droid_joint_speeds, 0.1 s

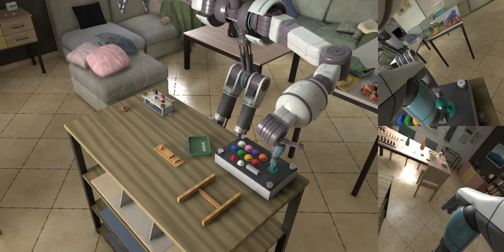R joints 116 98 -63 138 -98 99 -119, 419 -459 1312, -1 0 -100, 90 -44 -1, 119, tips 21 -14 152, 30 130 154, 6 130 155. L joints 108 74 -103 73 108 -112 -156, 527 680 1008, 0 0 -100, 91 41 0, 16, tips 22 -33 153, 23 -84 155, 9 -54 90. Torso joints 518. Base. Camera 1390 1165 1862, -52 -61 -60, -76 65 0

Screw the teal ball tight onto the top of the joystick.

[0.00, 0.00, 0.00, 0.00, 0.00, 0.00, 0.00, 0.00, 0.000, 0.000, 0.000, 0.000, 0.000, 0.000, 0.000, 0.000, 0.000, -0.07, 0.05, 0.08, -0.10, 0.27, 0.12, 0.44, 0.86, 0.000, 0.000, 0.000, 0.000, -0.011, 0.000, 0.000, 0.000, 0.000, 0.000, 0.000, 0.000, 0.00]
